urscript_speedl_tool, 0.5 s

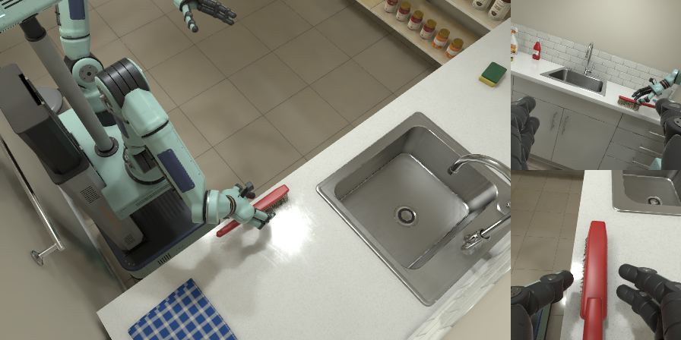R 3 1176 507, 48 80 36, 61 -1 -79, 59, tips 0 -42 177, 15 40 178, -15 40 178. L -158 1018 1150, 69 10 -72, -65 -35 -67, 152, tips 0 92 177, 15 -91 178, -15 -91 178. Camera 1253, 0 88 47, 100 1 0

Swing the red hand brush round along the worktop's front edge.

speedl(in_tool([0.015, 0.000, -0.176, 0.00, 0.00, 0.00]), a=5) # right
rq_move(109) # right
set_thumb([0.000, -0.021, 0.000]) # right
set_index([0.000, 0.020, 0.000]) # right
set_middle([0.000, 0.020, 0.000]) # right
speedl(in_tool([0.000, 0.000, 0.000, 0.00, 0.00, 0.00]), a=5) # left
rq_move(0) # left
set_thumb([0.000, 0.000, 0.000]) # left
set_index([0.000, 0.000, 0.000]) # left
set_middle([0.000, 0.000, 0.000]) # left
